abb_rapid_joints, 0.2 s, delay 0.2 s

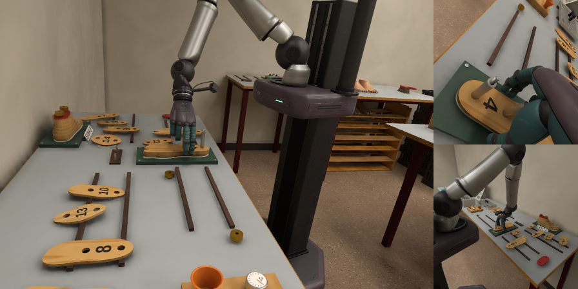R joints 40 53 34 113 27 22 -117, 453 39 39, 1 -1 -100, 28 96 -1, 65, tips 15 7 125, 24 87 126, 7 87 126, -10 41 66, -21 40 59. Torso joints 696. Base. Camera 798 830 378, -46 -81 -35, -88 46 10
MoveAbsJ [39.8,53.2,34.4,112.6,26.9,22.1,-116.8], vmax, fine, tool0;
g_MoveTo 65.3;
Set_thumb [14.7,6.7,124.5];
Set_index [24.3,87.0,125.5];
Set_middle [6.6,87.0,125.6];
Set_ring [-9.9,41.0,65.5];
Set_little [-21.4,39.6,58.6];
Set_torso [695.9];
Set_base [0.0,0.0,0.0];

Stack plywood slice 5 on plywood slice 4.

MoveAbsJ [40.2,47.5,35.3,113.8,27.4,25.7,-114.2], vmax, fine, tool0;
g_MoveTo 71.1;
Set_thumb [14.7,3.8,124.5];
Set_index [23.3,90.0,125.5];
Set_middle [6.6,90.0,125.6];
Set_ring [-9.9,40.5,65.8];
Set_little [-21.3,38.6,59.9];
